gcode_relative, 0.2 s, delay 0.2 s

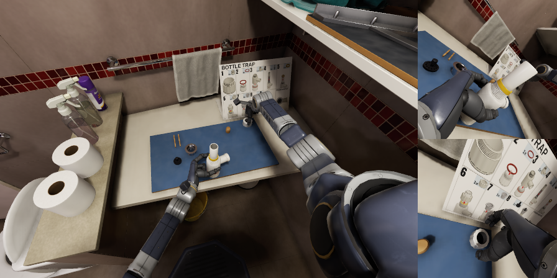R 693 -390 865, 0 1 -100, 94 -35 -1, 68, tips 15 5 125, 24 88 125, 6 88 126, -10 40 66, -21 39 59. L 452 -125 896, 25 -96 -14, -97 -25 0, 51, tips 15 -9 124, 23 -75 125, 6 -76 124, -10 -43 56, -22 -42 51. Base. Head -14 52. Camera 106 -20 1520, 59 -15 -79, -24 -97 0

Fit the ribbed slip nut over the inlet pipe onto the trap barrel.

T1 G91 G1 X0.1 Y-0.4 Z-10.3 A0.0 B0.0 C0.0 S68.9
T2 G91 G1 X0.0 Y0.0 Z0.0 A0.0 B0.0 C0.0 S36.6
